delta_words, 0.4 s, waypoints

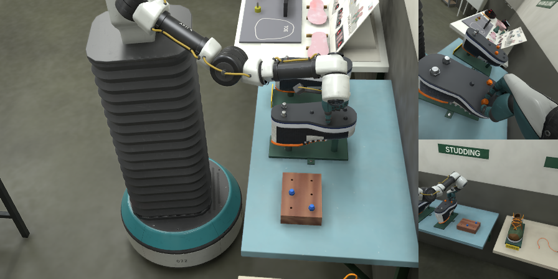R 272 1157 1242, 0 100 0, 24 0 97, 6, tips 15 31 124, 16 60 126, 7 43 74, -10 40 66, -22 39 60. Base. Camera 1338, -6 70 71, 100 8 0

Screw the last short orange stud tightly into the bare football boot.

R near 1 cw 21 close 6t501515495i502483494m500500497r500500497l501500497 B500500500
